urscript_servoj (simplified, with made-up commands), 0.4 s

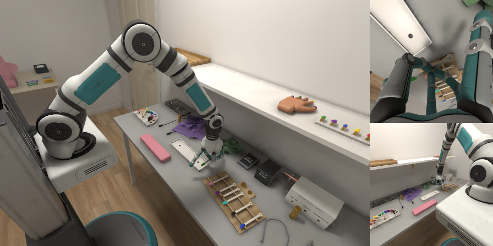R joints 26 42 102 0 30 67, 563 -249 95, 8 -5 -100, -6 -100 4, 6, tips 0 -11 133, 107 -34 135, 7 9 133, -7 9 134, -103 -34 137. Torso joints 749. Base. Camera 17 -599 745, 58 59 -57, 73 -68 4
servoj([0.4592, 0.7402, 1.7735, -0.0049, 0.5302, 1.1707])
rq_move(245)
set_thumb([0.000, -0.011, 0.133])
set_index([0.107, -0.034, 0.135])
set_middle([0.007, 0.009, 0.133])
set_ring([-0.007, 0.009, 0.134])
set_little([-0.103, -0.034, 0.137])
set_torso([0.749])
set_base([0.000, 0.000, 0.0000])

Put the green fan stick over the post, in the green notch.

servoj([0.2968, 0.5304, 2.0524, 0.0021, 0.2662, 0.8673])
rq_move(255)
set_thumb([0.000, -0.009, 0.131])
set_index([0.107, -0.035, 0.135])
set_middle([0.006, 0.007, 0.131])
set_ring([-0.005, 0.007, 0.132])
set_little([-0.104, -0.034, 0.136])
set_base([0.000, 0.000, -0.0001])
